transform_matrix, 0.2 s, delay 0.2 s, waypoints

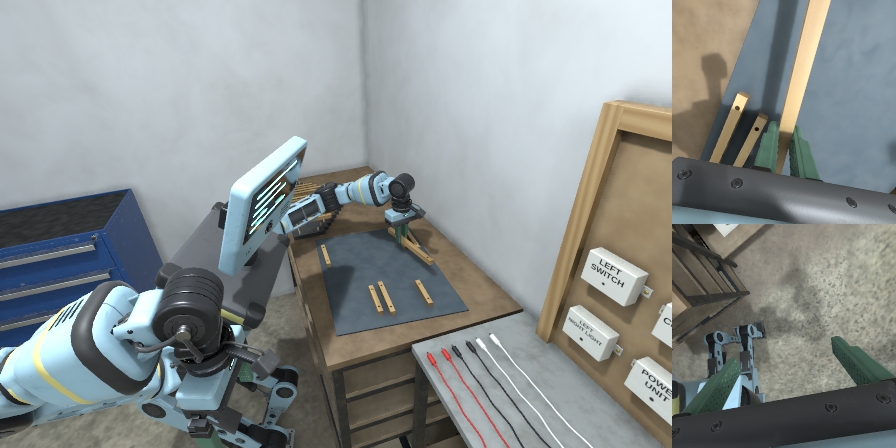R 272 -418 283, 0 0 -100, 0 -100 0, 110. L 589 362 74, 1 0 -100, -87 -49 -1, 14. Base. Camera 486 -699 759, -11 86 -50, 99 8 -8
right matrix: 1.000 -0.001 0.003 0.272 -0.001 -1.000 0.003 -0.418 0.003 -0.003 -1.000 0.283; gripper: 0.110
left matrix: 0.488 -0.873 0.009 0.589 -0.873 -0.488 -0.001 0.362 0.005 -0.007 -1.000 0.074; gripper: 0.014
base: 0.000 0.000 0.000

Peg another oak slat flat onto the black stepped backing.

right matrix: 1.000 -0.001 0.003 0.272 -0.001 -1.000 0.001 -0.418 0.003 -0.001 -1.000 0.284
left matrix: 0.661 -0.750 0.002 0.523 -0.750 -0.661 0.001 0.438 0.001 -0.003 -1.000 0.074; gripper: 0.000
